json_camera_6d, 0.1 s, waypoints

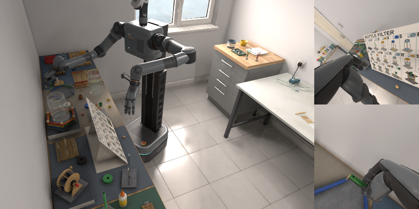R -881 -163 1862, -5 80 60, -91 21 -36, 4, tips 16 33 123, 24 54 125, 6 54 124, -14 42 57. L -170 11 1408, -5 80 60, 16 -59 79, 96, tips 17 13 122, 29 -106 123, 6 -107 125, -18 -107 121. Base. Camera 1143, 6 -79 -61
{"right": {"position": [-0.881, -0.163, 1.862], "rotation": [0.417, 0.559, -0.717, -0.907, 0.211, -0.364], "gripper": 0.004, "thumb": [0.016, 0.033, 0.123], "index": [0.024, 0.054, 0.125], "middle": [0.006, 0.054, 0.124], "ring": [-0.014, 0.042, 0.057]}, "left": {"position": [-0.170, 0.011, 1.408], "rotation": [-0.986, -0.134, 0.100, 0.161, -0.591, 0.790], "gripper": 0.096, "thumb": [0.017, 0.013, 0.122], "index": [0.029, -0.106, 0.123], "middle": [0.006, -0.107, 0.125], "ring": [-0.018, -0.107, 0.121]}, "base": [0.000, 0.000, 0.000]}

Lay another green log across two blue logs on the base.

{"right": {"position": [-0.887, -0.152, 1.858], "rotation": [0.383, 0.579, -0.720, -0.922, 0.192, -0.335], "gripper": 0.000, "thumb": [0.022, 0.068, 0.106], "index": [0.022, 0.034, 0.115], "middle": [0.006, 0.038, 0.115], "ring": [-0.013, 0.041, 0.058]}, "left": {"position": [-0.170, 0.011, 1.408], "rotation": [-0.986, -0.134, 0.100, 0.161, -0.592, 0.790], "gripper": 0.096, "thumb": [0.017, 0.013, 0.122], "index": [0.029, -0.106, 0.123], "middle": [0.006, -0.107, 0.125], "ring": [-0.018, -0.107, 0.121]}, "base": [0.000, 0.000, -0.001]}
